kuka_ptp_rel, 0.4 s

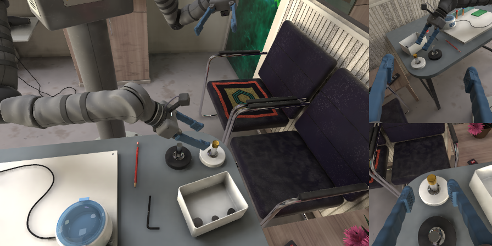R joints 42 22 -53 92 -140 59 -29, 611 53 861, 39 68 -62, 87 -49 0, 60. L joints -10 31 42 130 -112 108 -96, 378 312 1042, 50 -79 -36, -86 -39 -34, 124. Camera 890 -308 1390, -48 49 -73, 65 76 8

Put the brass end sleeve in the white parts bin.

R: PTP_REL {A1 0.06, A2 -0.18, A3 -0.07, A4 -0.15, A5 -0.30, A6 0.18, A7 0.39}
